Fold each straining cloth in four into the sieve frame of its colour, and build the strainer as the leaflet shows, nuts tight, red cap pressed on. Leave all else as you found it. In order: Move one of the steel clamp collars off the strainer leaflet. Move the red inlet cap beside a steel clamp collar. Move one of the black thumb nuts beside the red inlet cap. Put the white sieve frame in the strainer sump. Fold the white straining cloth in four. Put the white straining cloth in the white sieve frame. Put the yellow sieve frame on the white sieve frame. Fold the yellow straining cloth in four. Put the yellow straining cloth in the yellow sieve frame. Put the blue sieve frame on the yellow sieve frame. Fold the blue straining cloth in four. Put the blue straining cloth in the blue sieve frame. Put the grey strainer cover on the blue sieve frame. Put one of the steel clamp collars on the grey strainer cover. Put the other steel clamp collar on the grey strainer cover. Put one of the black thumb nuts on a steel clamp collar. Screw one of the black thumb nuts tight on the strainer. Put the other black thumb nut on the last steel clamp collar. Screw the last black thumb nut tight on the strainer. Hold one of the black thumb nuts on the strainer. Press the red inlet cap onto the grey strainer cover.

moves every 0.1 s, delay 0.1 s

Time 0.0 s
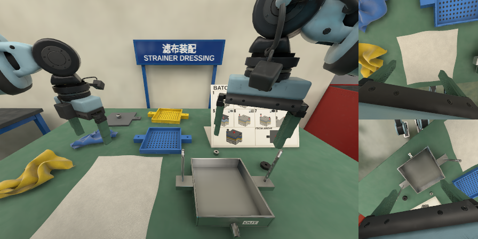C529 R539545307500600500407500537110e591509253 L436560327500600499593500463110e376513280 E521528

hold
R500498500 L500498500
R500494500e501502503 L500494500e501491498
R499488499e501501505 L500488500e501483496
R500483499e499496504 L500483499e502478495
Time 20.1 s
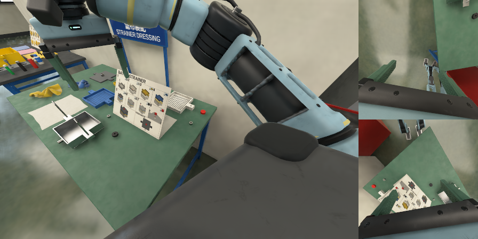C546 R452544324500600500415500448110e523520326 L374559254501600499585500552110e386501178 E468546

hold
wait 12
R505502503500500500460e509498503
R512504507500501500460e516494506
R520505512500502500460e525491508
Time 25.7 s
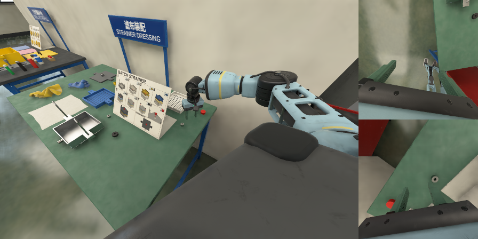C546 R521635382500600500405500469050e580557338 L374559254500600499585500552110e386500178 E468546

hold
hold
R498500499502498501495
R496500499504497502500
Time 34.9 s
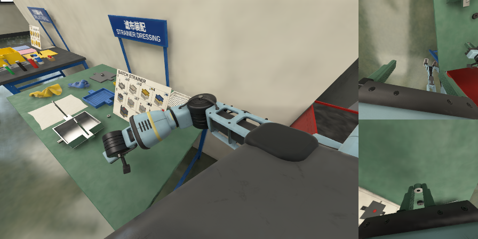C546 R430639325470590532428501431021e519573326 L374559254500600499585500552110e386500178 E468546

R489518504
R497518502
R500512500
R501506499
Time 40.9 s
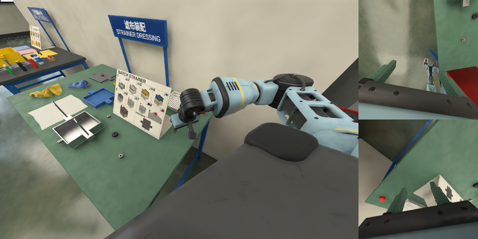C546 R506616346486595529409499458060e588558335 L374559254501600499585500552110e386500178 E468546

R527506536499506499500
R527506536500507500500
R527505536500507500500
R526505536499506499500
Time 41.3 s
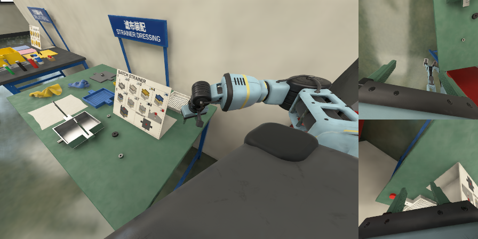C546 R519619364490595529405500469060e599557331 L374559254501600499585500552110e386500178 E468546

R525506536499506499500
R525508536500506500500e504497498
R524511536500505500500
R522513536500504500500
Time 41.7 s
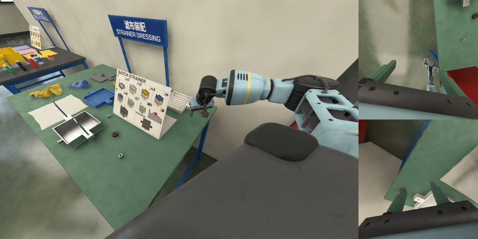C546 R530623380493596529403500477060e601557330 L374559254501600499585500552110e386500178 E468546

R519518535500503500500
R518520536500503500500
R517521535
R515521534501502500500
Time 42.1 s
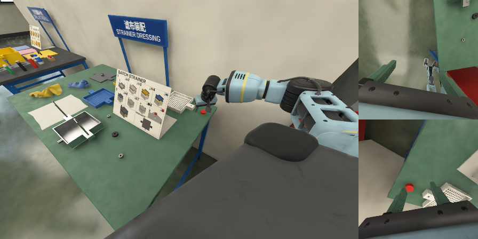C546 R538631395494596528402500481060e598560331 L375559254500600499585500552110e386500178 E468546

R514519530501502500500
R511515525
R507510517500501500500
R505507510
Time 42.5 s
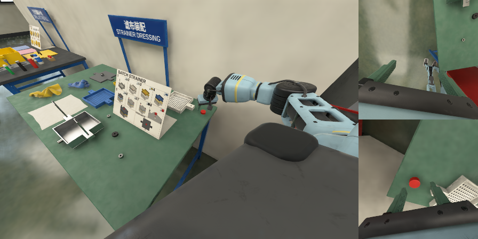C546 R543638406495596528401500483060e592563333 L374559254500600499585500552110e386500178 E468546

R502503505
hold
hold
hold
R500502501
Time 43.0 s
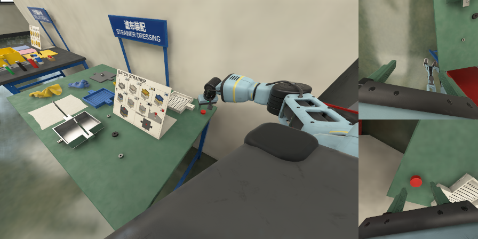C546 R544639407495596529401500483060e591564333 L374559254500600499585500552110e386500178 E468546

R500505501
R500508501
R501511502
R501513503
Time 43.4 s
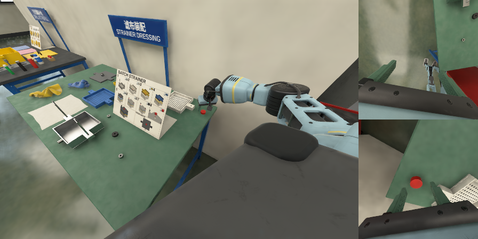C546 R544641408495596529401500483060e591565333 L374559254500600499585500552110e386500178 E468546

R501513503501500500500
R501512503
R501511502
R500507501
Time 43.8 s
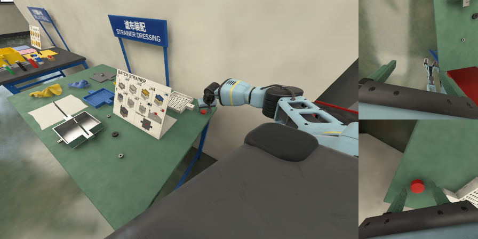C546 R544647409495595529401500483060e589567334 L374559254500600499585500552110e386500178 E468546

R500504501
hold
hold
hold
R500500500500500500493
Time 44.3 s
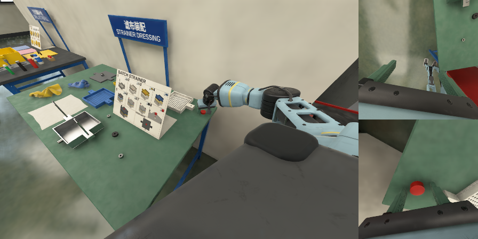C546 R544649410495595529401500483060e587569334 L374559254500600499585500552110e386500178 E468546

hold
R500500500500500500493
hold
R500500500500500500493
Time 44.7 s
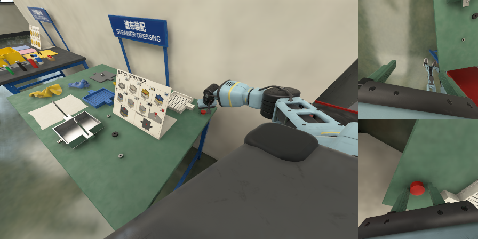C546 R544649410495595529401500483048e587569334 L374559254501600499585500552110e386500178 E468546

hold
R500500500500500500493
hold
R500500500500500500493
